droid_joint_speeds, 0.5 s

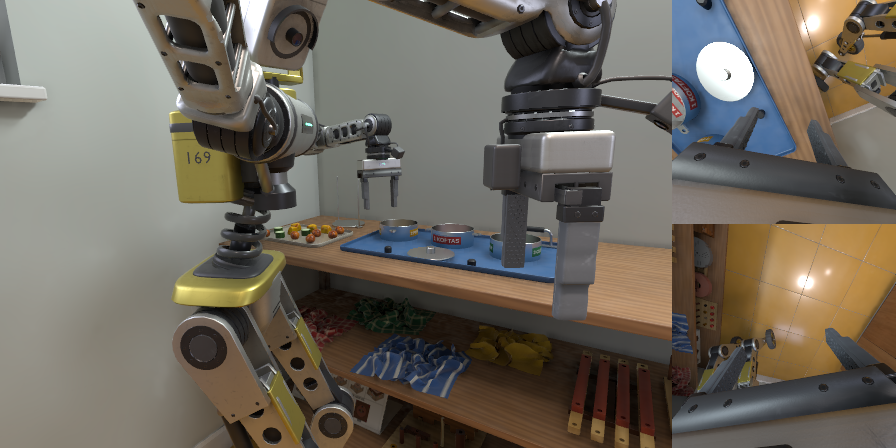R joints -16 117 8 107 113 -74 19, 376 -413 212, 0 0 -100, 0 -100 0, 110. L joints 126 100 -122 144 -90 93 -21, 248 314 163, 3 -6 -100, -92 -38 -1, 69. Torso joints 413. Base. Camera 239 -756 332, -10 97 -20, 99 10 -4

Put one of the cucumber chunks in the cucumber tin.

[-0.01, 0.00, 0.00, 0.00, 0.00, 0.01, 0.00, 0.00, -0.53, 0.97, 0.54, -0.16, -0.17, 0.10, -1.12, 0.43, 0.004, 0.000, 0.000, 0.000]
